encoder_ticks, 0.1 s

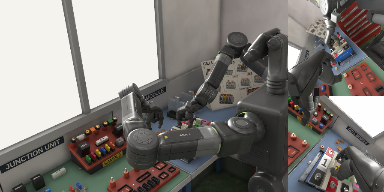R joints 121 6 -112 117 70 -72 117, 390 58 983, 1 5 -100, 100 1 1, 15, tips 15 27 124, 15 69 125, 7 45 63, -10 43 55, -22 42 50. L joints 105 65 -90 103 126 -75 -52, 408 233 1052, 0 0 -100, -1 100 0, 24, tips 15 -19 124, 15 -74 126, 6 -43 74, -10 -40 66, -22 -39 59. Torso joints 284. Base. Camera -412 1020 1724, 68 -61 -41, -69 -72 -8
3430,2112,772,3379,2846,1231,3385,15,15,27,124,15,69,125,7,45,63,-10,43,55,-22,42,50,3241,2783,1023,3225,3485,1190,1461,24,15,-19,124,15,-74,126,6,-43,74,-10,-40,66,-22,-39,59,284,0,0,2048

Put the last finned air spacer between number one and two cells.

3418,2107,760,3382,2825,1234,3400,0,16,35,122,17,59,123,7,45,63,-11,44,55,-22,42,50,3241,2784,1023,3225,3486,1190,1462,25,15,-18,125,15,-74,126,6,-43,73,-10,-40,66,-21,-39,59,284,0,0,2048
